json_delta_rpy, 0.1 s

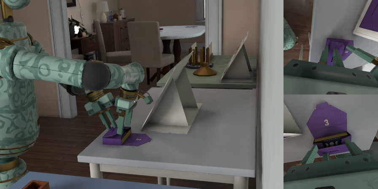R 481 -87 51, -18 9 -98, -42 -91 0, 90. L 436 -32 40, 38 -19 -91, 83 -38 42, 17. Base. Camera 340 -1429 530, 15 95 -26, 98 -17 -5

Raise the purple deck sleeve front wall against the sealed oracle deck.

{"right": {"position": {"x": 8.2, "y": -3.7, "z": 1.5}, "rotation": {"roll": 0.3, "pitch": -0.7, "yaw": -4.1}, "grip": 0.46}, "left": {"grip": 0.14}}
